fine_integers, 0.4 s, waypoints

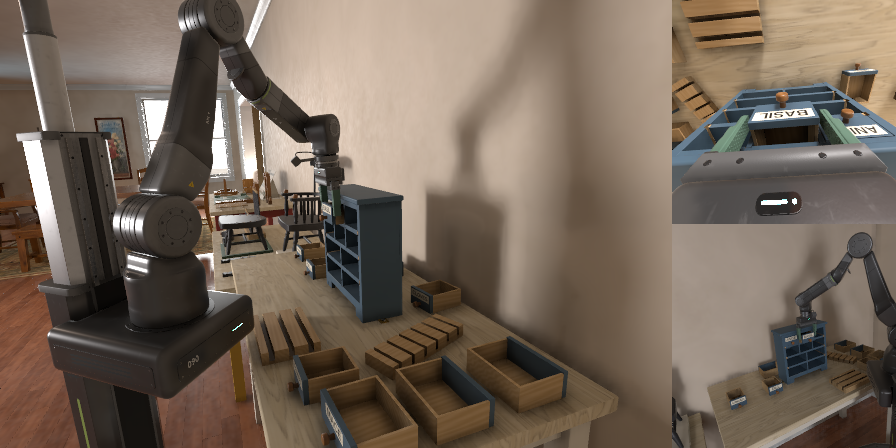R 230 453 1070, 3 3 -100, -64 76 0, 100. Base. Camera 627 -508 1252, -36 91 -21, 93 36 -4
23007,45314,106961,-10651,29152,233,9963,0,0,0

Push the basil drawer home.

21313,43845,106701,-9728,26683,1434,9963,-14,125,1
